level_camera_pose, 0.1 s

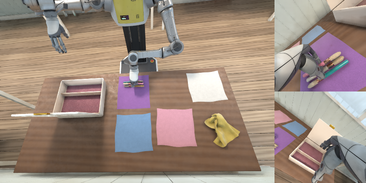R -495 584 639, 0 100 0, 1 0 -100, 104, tips 9 -10 133, 25 112 135, 7 113 135, -11 113 131. L -115 975 552, 0 100 0, 1 0 100, 1, tips 18 -39 122, 19 -65 123, 7 -48 69, -11 -45 62. Base. Camera 999, -8 89 44, 100 9 0
R376646410500600500501500400104t500500500i500500500m500500500r500500500 L471744388500600500501500600001t500500500i500500500m500500500r500500500 B500500500

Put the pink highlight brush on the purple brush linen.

L471744388500600500501500600000t500497500i500502500
